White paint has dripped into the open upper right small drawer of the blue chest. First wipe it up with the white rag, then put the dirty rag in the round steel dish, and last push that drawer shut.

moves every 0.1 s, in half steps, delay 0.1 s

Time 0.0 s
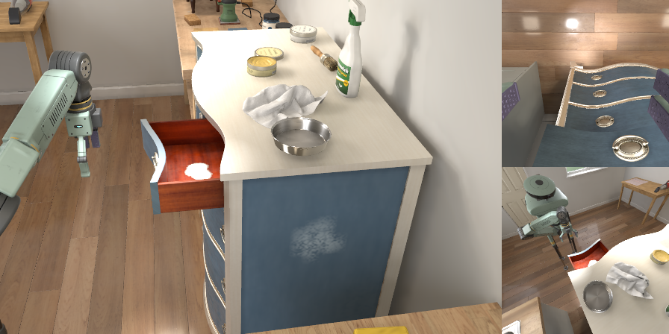C534 R407672510500600500484500599120e386645429

hold
R506498504501506497500
R515494509500514496500
R532486519503528492500
R550478528508544488497e512488521
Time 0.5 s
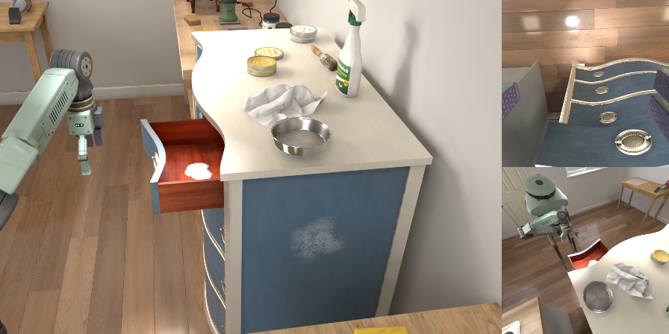C534 R409672511502600501491500600120e386644429

R564474535512556484500e531500526
R572470538515562485500e535502530
R572470540517564484500e541506532
R571470541520564485496e534502533
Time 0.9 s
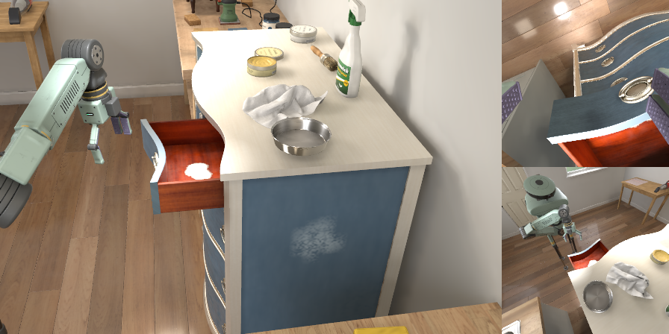C534 R424665520515599507535488593117e392642437

R571470541522562486500e531504530
R573468542524562485497e530504533
R572470540525562487500e530506533
R573470542527562488500e533510536
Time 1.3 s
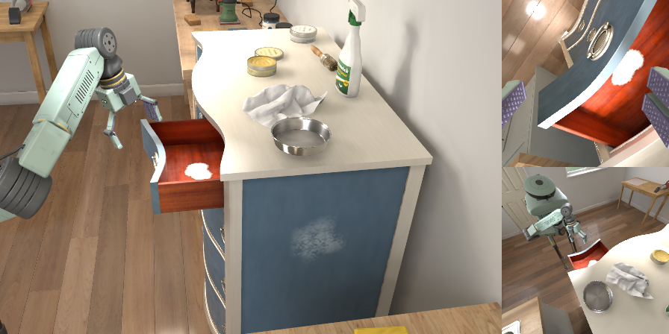C534 R439659528528595512570471566111e399643444

R571470541530560489500e530508533
R571470541533558490497e532512534
R572468540535558489500e531512535
R572470540535556491500e535518539
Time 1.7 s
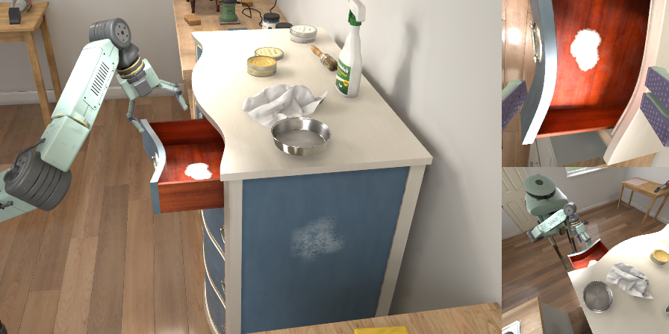C534 R454653536540590518587456524108e405645452

R572468540538556492500e526510539
R571468541541554493497e529516542
R571468541541554495500e528516543
R573470542544552496500e525512541
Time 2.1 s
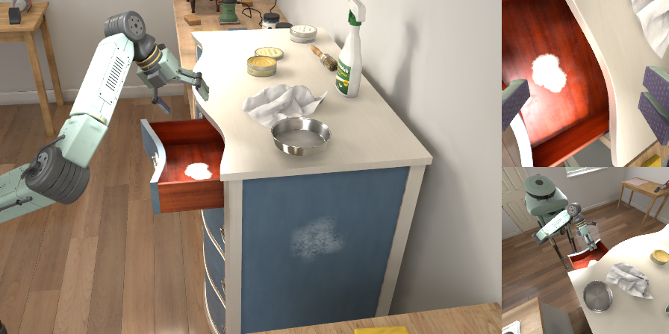C534 R468646544551582524585453477105e411648460

R573468542546552495500e526516543
R570468539546548495497e526522545
R571470541547546497500e522518545
R572468540549546498500e523522551
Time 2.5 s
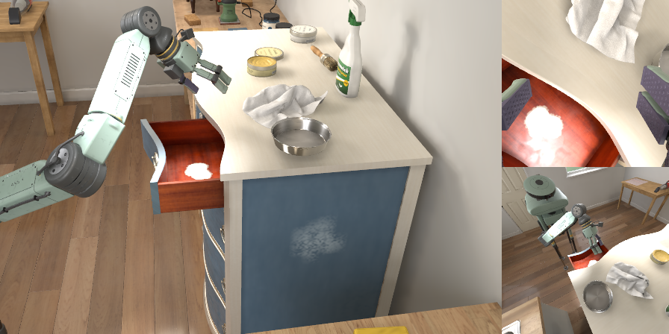C534 R483640553562573529569467435102e416651470

R571468541552544499500e523524553
R568470540552542499500e517520549
R555476530541534499500
R538482522530522498497
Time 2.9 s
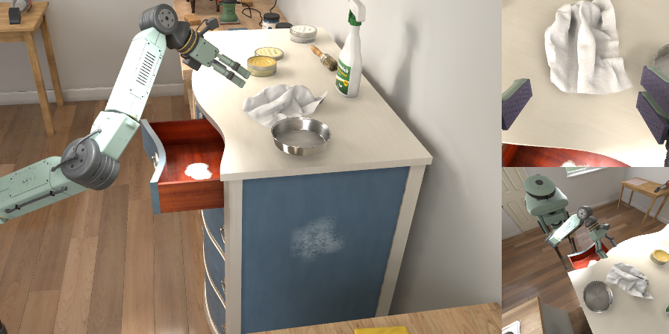C534 R497634560570563532546494411102e419654481

R520488511516512497500
R509496505
hold
hold
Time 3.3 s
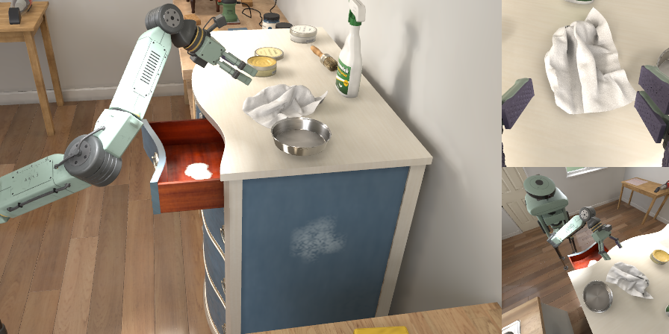C534 R499633562573560533541500409099e420654482

hold
hold
R514508507
R531518515
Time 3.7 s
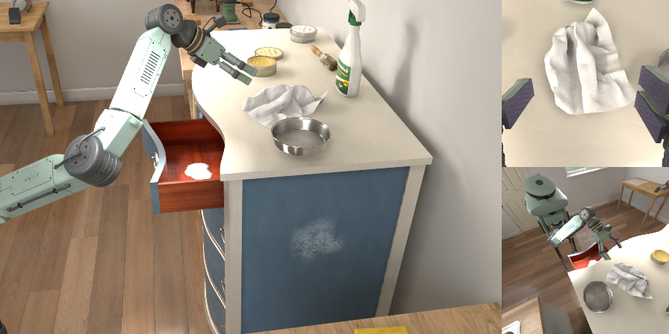C534 R500633562573560533541499409099e420654483

R556534528
R572544538
R580550543502498499500
R580552543
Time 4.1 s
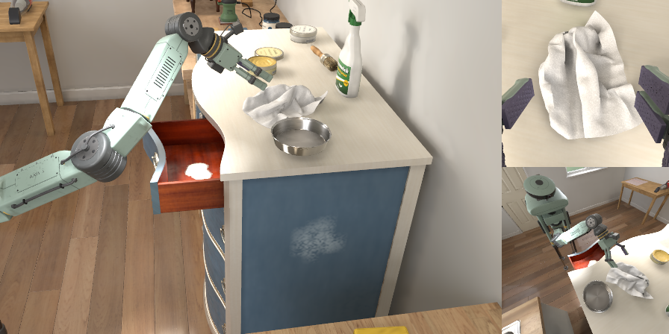C534 R514641569572561533542500409099e421657493

R573554538
R565556533
R551556526
R539554520
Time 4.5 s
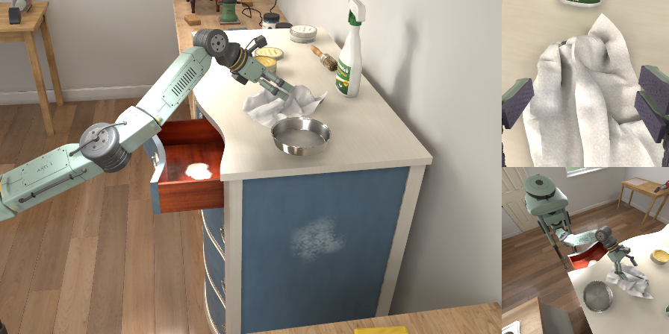C534 R527653576572560534542500409099e421660506

R527542512
R517526508
R507512501
R501504502500500500500
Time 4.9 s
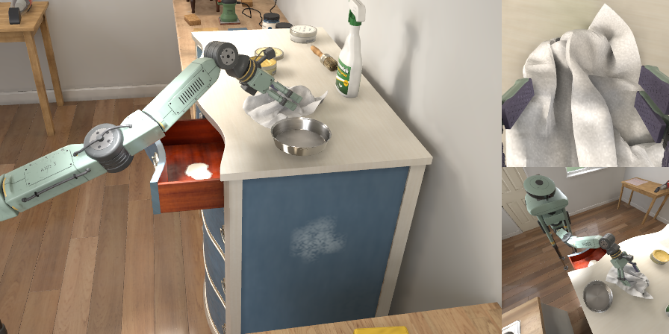C534 R531659578573560534542500409099e421663509

hold
hold
hold
R500504500
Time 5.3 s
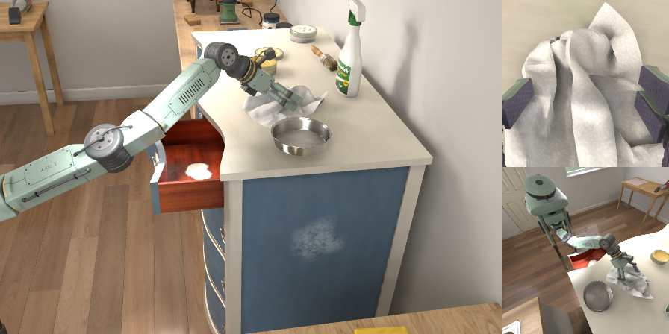C534 R531659578572560534542500409099e421663509

R500508500
R502512499
R502512499
R500514500
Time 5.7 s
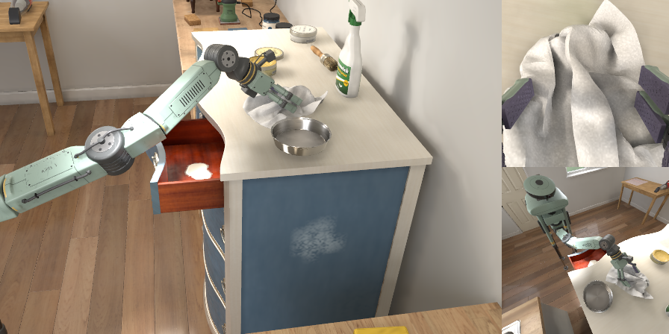C534 R531661578573560534542500409099e422664508

R500514500
R500512500
R500500500
hold
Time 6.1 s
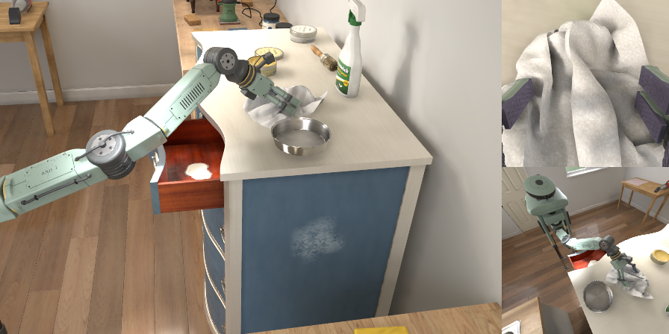C534 R531662578573560534542499409099e423665507

hold
hold
hold
hold
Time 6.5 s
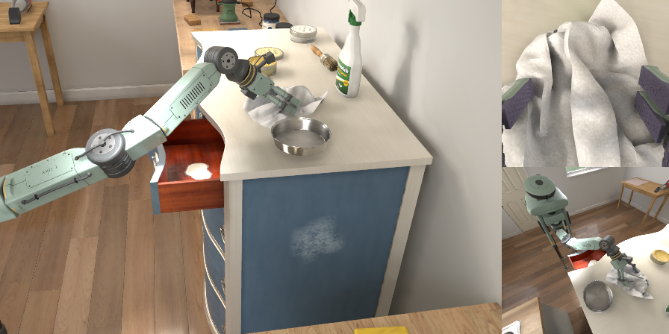C534 R531662578573560534542500409099e422665507

R500498500500500500490
R500496500500500500490
R500496500500500500490
R500496500500500500490
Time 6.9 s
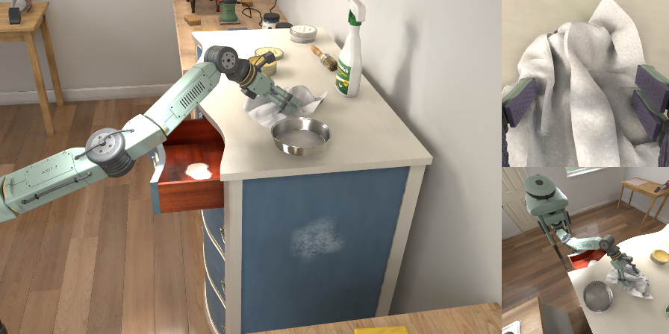C534 R531662578573560534542500409089e422665507

R500498500500500500490
R500500500500500500490
R500502500500500500490
R502502499500500500490
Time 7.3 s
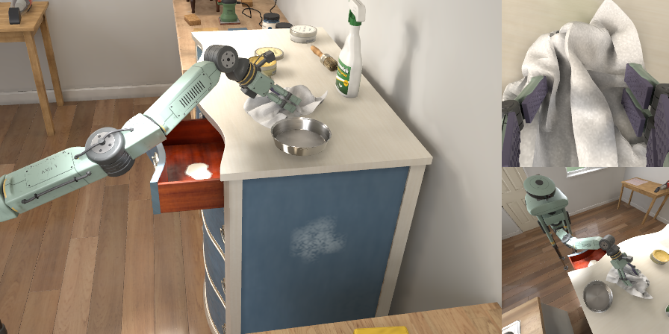C534 R531661578573560533542500409073e422664508

R500502500500500500490
R501502502501500502490
R501504502501500502490
R501504502501500502490
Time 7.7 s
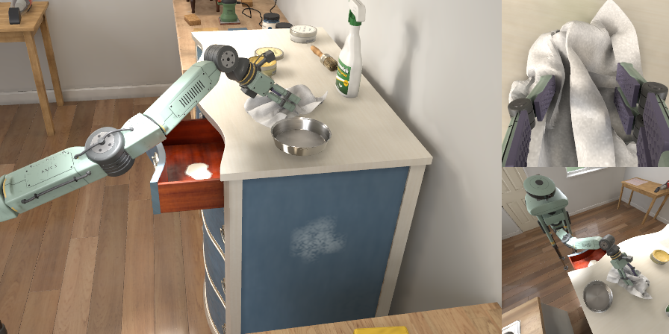C534 R531661578573560533542500409057e422664508

R501504502500500500490
R501504502500500500490
R501506502501500502490
R502506499501500502490
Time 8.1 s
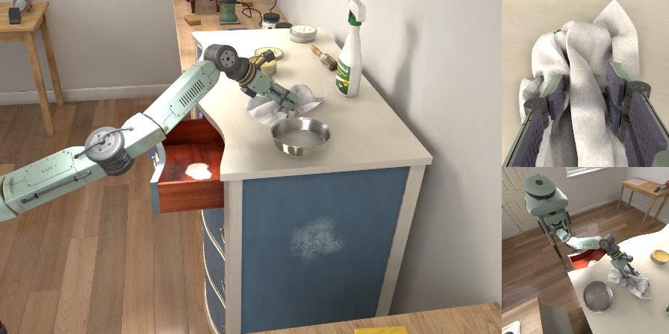C534 R531661578573560533542499409037e422664508

R501506502501500502490
R501506502501500502490
R501506502501500502490
R501506502501500502490
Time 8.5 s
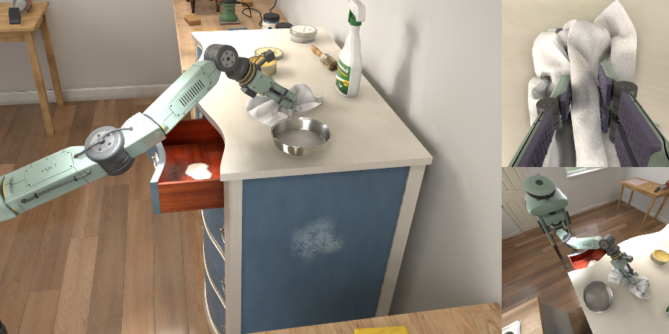C534 R531661578573560533542499409023e422664508

R501506502500500500490
R501504502500500500493
R500504500501500502494
hold
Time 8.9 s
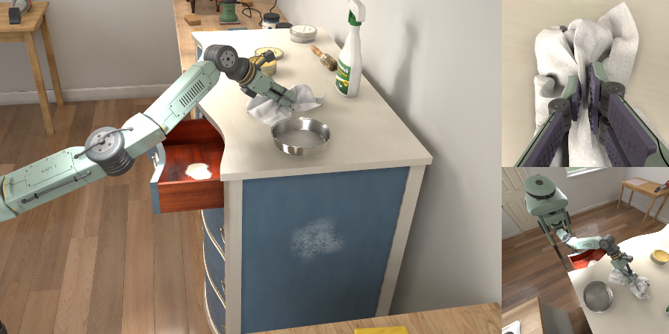C534 R531661578573560533542499409003e422664508

R501504502
hold
hold
hold
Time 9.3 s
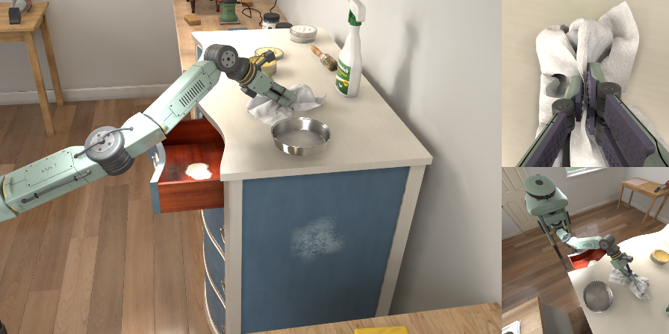C534 R531661578572560533542500409003e422664508

hold
hold
hold
hold
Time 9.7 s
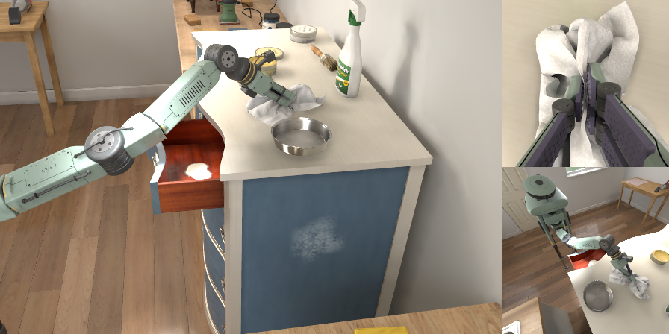C534 R531661578572560533542500409003e422664508

hold
hold
hold
hold
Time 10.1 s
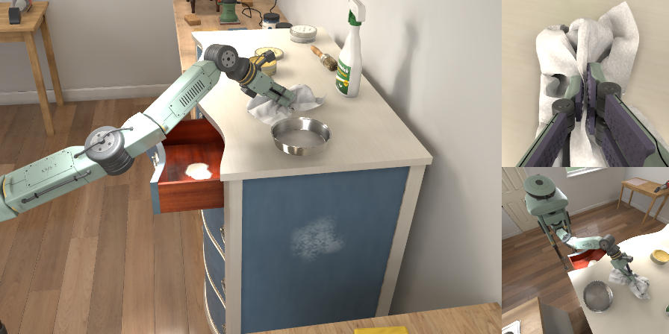C534 R531661578572560533542500409003e422664508

hold
hold
hold
hold
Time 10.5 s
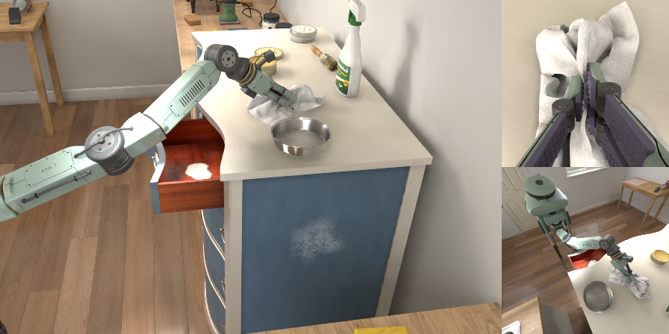C534 R531661578572560533542500409003e422664508

hold
hold
hold
hold
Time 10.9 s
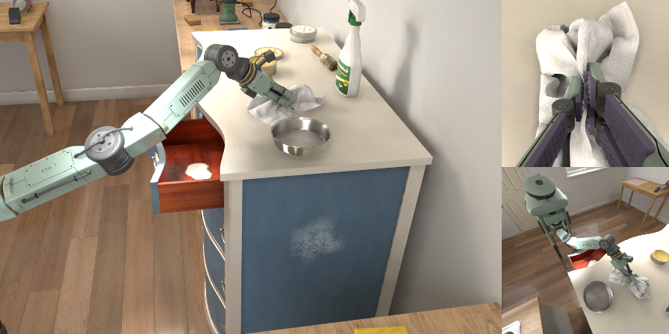C534 R531661578572560533542500409003e422664508

hold
hold
hold
hold
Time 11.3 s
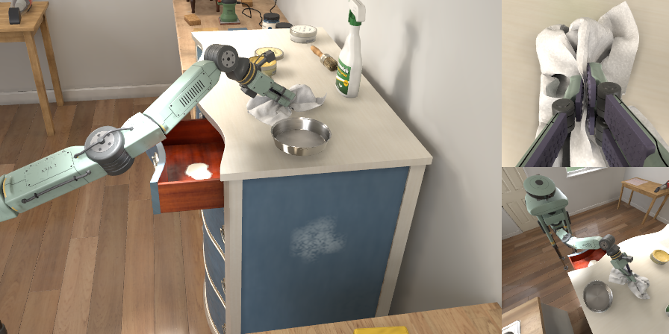C534 R531661578572560533542500409003e422664508

hold
hold
hold
hold
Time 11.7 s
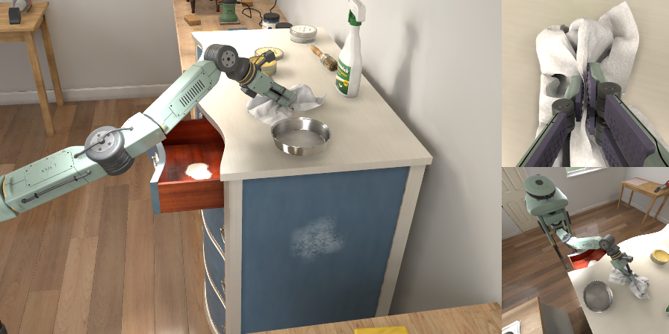C534 R531661578572560533542500409003e422664508

hold
R495490498499500498500
R489472494499498498500
R477438488497496497500
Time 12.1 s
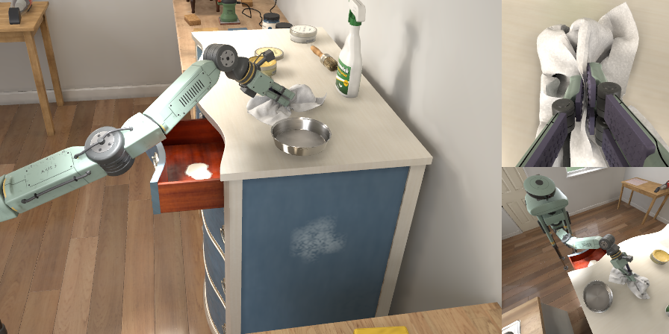C534 R530660578573560533542499409003e422664508

R465412485494494496500
R457398482492492492500
R454400475490492493500
R446408467486490493500
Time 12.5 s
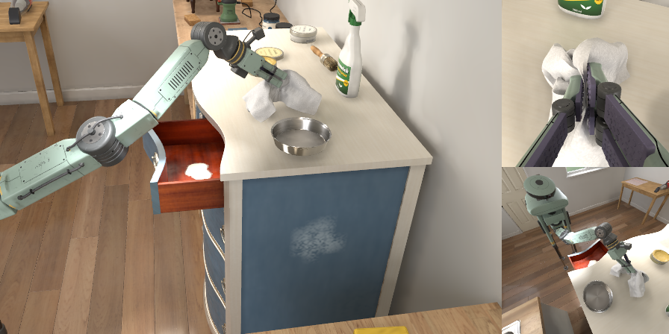C534 R522640573573559534547493412003e418653505

R436416463481486491500
R427432454474482492500
R422448447470480491500e499490439
R420466443466478493500e508512444
